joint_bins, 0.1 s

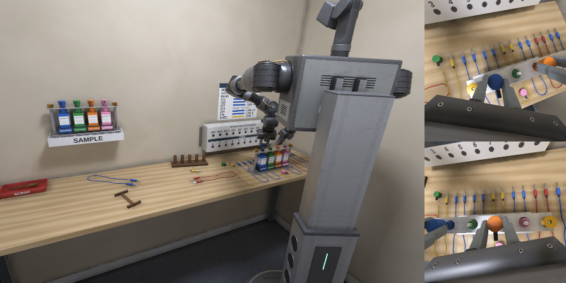R joints 76 13 -109 85 -39 -29 -63, 591 -16 988, 42 29 -86, 58 -82 0, 30. L joints 80 14 -117 103 -59 -45 -9, 532 104 991, 50 -3 -86, -6 -100 0, 30. Torso joints 947. Base. Camera -852 495 1477, 94 -4 -33, -2 -100 5

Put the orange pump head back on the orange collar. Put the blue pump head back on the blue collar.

127 128 128 127 129 128 127 1 127 128 128 127 129 128 127 0 128 128 128 128
